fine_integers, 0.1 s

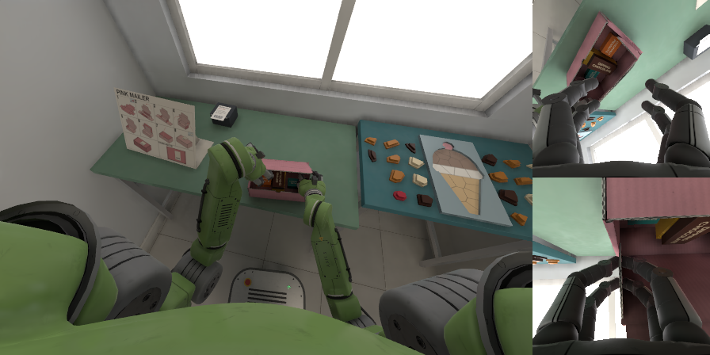R 521 -121 927, 86 0 -52, 1 100 1, 0, tips 19 -7 145, 18 6 145, -18 6 145, -18 -6 146. L 456 72 1064, 57 -12 -81, 68 62 39, 66, tips 19 41 147, 18 -40 147, -18 -41 146, -18 41 147. Base. Head 6 58. Camera 100 7 1563, 53 6 -85, 11 -99 0
52062,-12080,92679,107,21133,49,0,1859,-669,14492,1842,559,14512,-1842,593,14519,-1842,-635,14578,45580,7231,106433,11442,22619,2116,6572,1859,4127,14674,1842,-4045,14678,-1842,-4087,14647,-1842,4056,14664,0,0,0,1061,10107

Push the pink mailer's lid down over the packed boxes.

52100,-12064,92657,118,21111,57,0,1861,1726,13061,1842,-2863,12095,-1842,-2905,11929,-1842,2765,12275,45509,6305,108236,13527,22266,2414,6612,1858,4165,14684,1842,-4076,14680,-1842,-4094,14641,-1842,4093,14622,-17,-7,-1,1056,10108
